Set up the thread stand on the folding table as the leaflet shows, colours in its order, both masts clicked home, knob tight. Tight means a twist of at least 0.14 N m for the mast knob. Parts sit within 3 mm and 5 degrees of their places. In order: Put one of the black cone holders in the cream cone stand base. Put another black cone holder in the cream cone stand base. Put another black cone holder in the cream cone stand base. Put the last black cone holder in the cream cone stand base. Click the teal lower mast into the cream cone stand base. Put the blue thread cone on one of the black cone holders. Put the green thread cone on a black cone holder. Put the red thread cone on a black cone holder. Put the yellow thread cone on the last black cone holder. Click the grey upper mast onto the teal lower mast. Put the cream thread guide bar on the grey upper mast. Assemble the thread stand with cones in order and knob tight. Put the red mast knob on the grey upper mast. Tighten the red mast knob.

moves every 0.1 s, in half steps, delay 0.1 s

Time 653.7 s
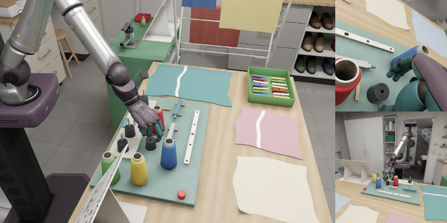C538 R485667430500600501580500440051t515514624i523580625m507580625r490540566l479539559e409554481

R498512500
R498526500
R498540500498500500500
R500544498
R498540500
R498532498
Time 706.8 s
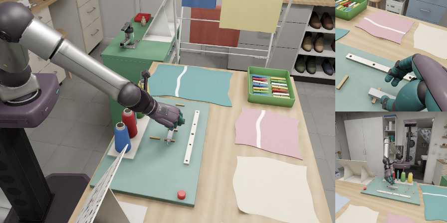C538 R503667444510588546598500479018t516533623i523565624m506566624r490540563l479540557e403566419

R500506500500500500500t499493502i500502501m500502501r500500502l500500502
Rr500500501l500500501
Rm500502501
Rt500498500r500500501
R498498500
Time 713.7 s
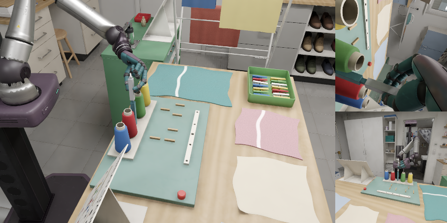C538 R468639459482548414598502480010t515533624i523559625m506559625r490542556l478542551e379562524

R498520498
R498514498
R498514498
R498516498
R498518498
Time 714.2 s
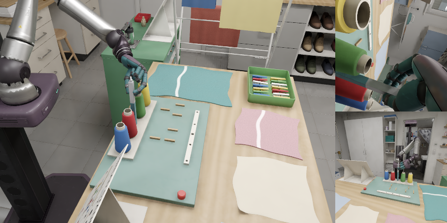C538 R468642458482548414598502480010t512533624i523559625m506559625r490542556l478542551e380564526

hold
hold
Rt508517495m500492497r500501499
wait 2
R498496496t509518495
R498486496
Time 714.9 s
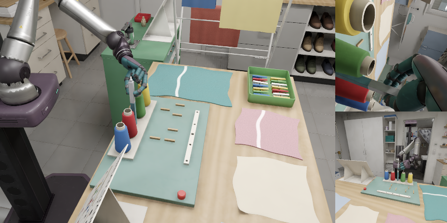C538 R469643459482548414598501480010t510533624i523559625m506559625r490543556l478542551e380565526

R498484496
hold
hold
hold
R498494498
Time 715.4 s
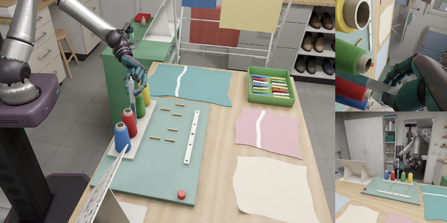C538 R468641458482548414598502480011t516533625i524559625m506559626r490543556l478542551e380563525

hold
hold
R498500498
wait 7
R498496496t502512496i499493498m500494498
R498494500t500504499i500498499m500498499
R502484516502500500500t500499500i500501500m500501500
R508474535t500497500i500504500m500504500
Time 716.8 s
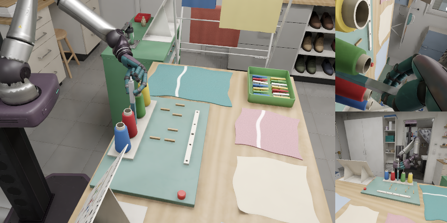C538 R468641458482548414598502480012t516532625i524560625m506559626r490543556l478542551e379563525

R528466560510500497500t500495500i500505500m500506500r500500501
R549468567520500496500t500490499i500509500m500510499r500497503l500499501
R571488543531500493500t499493500r500498506l501498505
R583512510541502492500t499497500i500504500m500504500r500499504l500498504
R586532475547502489500r500500506l501499506
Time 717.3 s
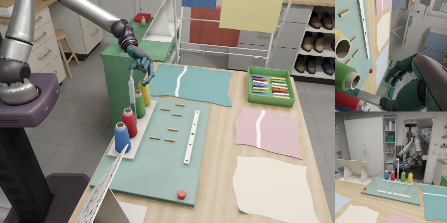C538 R477637469483558420598502480031t515523625i524569625m506570625r490540560l478540554e383560520

R588544457551502489500
R585550447551500489500r500500504l501499504
R585552443553500487500m500499500l500500502
R587552441553500487500l500500501
R587554441553500487500
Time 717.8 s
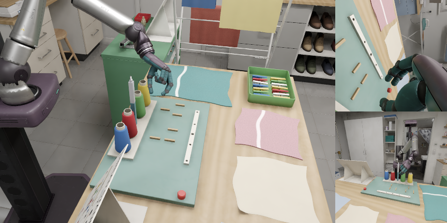C538 R494647462487582444598502480031t515524625i524569625m506570626r490540566l479539559e400558506

R587554441551502487500
R585554441551502487500
R585554441551502487500
R584556439551500487500t500501500i500499500
R581554442549500487500
